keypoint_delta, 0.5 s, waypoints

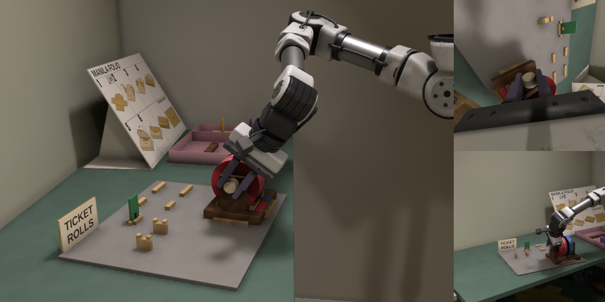R 0 342 855, -51 83 24, -79 -56 26, 26. Camera 429, -1 30 95, 100 2 0

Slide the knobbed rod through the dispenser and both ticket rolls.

R473486512553516481555543480
